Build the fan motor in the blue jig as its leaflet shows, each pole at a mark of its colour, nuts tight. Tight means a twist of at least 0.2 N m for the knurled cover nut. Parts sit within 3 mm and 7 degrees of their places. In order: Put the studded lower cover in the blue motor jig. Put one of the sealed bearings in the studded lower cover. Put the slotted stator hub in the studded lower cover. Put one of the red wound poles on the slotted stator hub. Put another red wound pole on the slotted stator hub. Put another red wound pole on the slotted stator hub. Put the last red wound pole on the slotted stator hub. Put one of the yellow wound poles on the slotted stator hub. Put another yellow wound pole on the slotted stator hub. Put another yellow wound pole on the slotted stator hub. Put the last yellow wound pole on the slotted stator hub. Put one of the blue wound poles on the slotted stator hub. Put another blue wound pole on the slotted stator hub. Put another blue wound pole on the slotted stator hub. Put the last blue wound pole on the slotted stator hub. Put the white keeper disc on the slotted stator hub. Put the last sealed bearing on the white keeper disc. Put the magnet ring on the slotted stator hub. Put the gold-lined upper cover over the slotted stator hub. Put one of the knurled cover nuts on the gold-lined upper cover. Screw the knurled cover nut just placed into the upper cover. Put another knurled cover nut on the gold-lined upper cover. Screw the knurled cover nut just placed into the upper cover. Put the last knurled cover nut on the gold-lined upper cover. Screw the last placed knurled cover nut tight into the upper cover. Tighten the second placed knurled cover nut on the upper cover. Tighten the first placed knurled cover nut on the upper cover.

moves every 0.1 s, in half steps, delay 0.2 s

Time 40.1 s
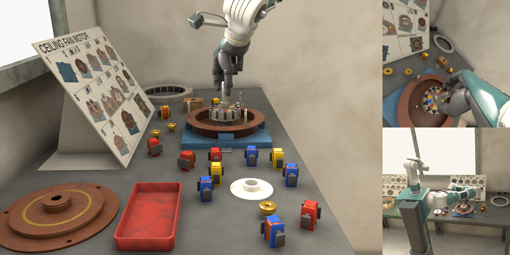C520 R516553465500600501481499598036t515520625i523575627m506567623r490541565l479539559e578486497

Rt500475497i494522496m502487461
Ri495511497m501496478
Ri497504498m500499491
Rm500500496
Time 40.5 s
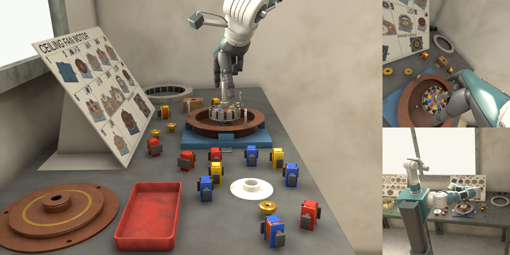C520 R516553465500600501481499598067t515491624i517604625m506543581r490540566l479539560e578486497

Rt501501500i500499500
R497490489500496500500t501506501i500495501
R491480476501488498500t501512501i500491500
R478486450502478497500t500515501i500492500
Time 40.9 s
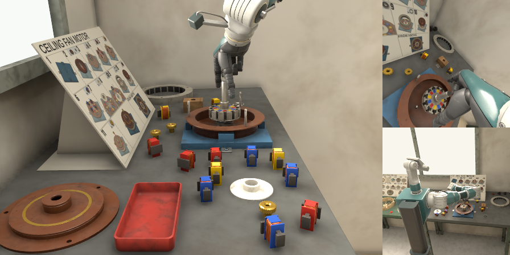C520 R516553465500600501481499598068t515490623i515600625m506544575r490540566l479539560e578486497

R468508426503468495500t500513500
R457528406502460492500t500512500i500493499
R451538393503454490500t500512500i500491500
R447542387506452490500t500512500i500490500
